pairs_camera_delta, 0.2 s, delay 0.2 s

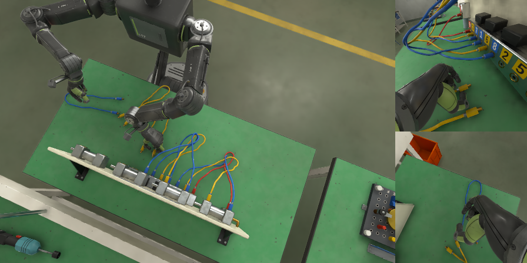R -521 -131 1175, 33 72 61, -77 -17 62, 15, tips 17 26 107, 17 68 107, 7 43 74, -10 40 66, -22 39 59. L -217 96 1256, -15 63 76, -94 -32 8, 14, tips 17 -26 107, 18 -68 107, 7 -44 74, -10 -40 66, -21 -39 59. Base. Camera 2110, 0 -24 -97

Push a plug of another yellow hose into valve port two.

R: position x=+0 y=+0 z=+0 grip=+1 thumb thumb_x=+0 thumb_y=-1 thumb_z=+0 index index_x=+0 index_y=+1 index_z=+0 middle middle_x=+0 middle_y=+0 middle_z=+0 ring ring_x=+0 ring_y=+0 ring_z=+0 little little_x=+1 little_y=+0 little_z=+0 | L: position x=+3 y=+5 z=+18 rotation rx=+2.1 ry=+0.6 rz=-0.3 grip=+1 thumb thumb_x=+0 thumb_y=+0 thumb_z=+0 index index_x=+0 index_y=+0 index_z=+0 middle middle_x=+0 middle_y=+0 middle_z=+0 ring ring_x=+0 ring_y=+0 ring_z=-1 little little_x=+0 little_y=+0 little_z=+0 | base forward=+0 left=+0 turn_left=+0.0
